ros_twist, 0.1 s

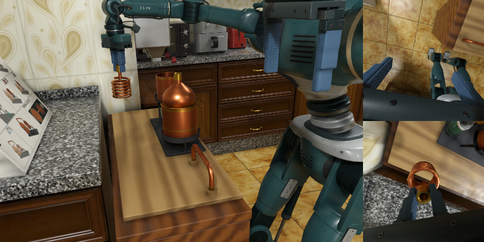R 544 -410 226, 0 0 -100, -60 80 0, 23. L 334 329 338, 0 0 -100, 0 -100 0, 110. Base. Camera 589 699 435, -22 -91 -36, -97 25 -4

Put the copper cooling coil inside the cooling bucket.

right_twist: {linear: {x: -0.034, y: 0.024, z: 0.217}, angular: {x: 0.01, y: -0.02, z: 0.28}}
right_gripper: {position: 0.000}
left_twist: {linear: {x: 0.000, y: 0.000, z: 0.000}, angular: {x: 0.00, y: 0.00, z: 0.00}}
left_gripper: {position: 0.110}
cmd_vel: {linear: {x: 0.000, y: 0.000}, angular: {z: 0.00}}
